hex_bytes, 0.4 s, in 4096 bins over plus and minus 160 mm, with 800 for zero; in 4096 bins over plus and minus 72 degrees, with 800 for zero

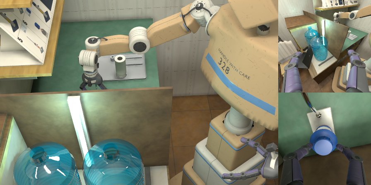R -242 1276 1124, 0 100 0, 97 0 -24, 66, tips 0 -42 146, 0 41 147. L 271 985 599, -78 41 48, 52 -1 85, 126, tips 0 75 146, 0 -74 147. Base. Camera 1463, -2 75 66, 100 3 0

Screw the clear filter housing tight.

805800805800800800A998008A48008007577FF800800800800800800000800800800800800800800800800
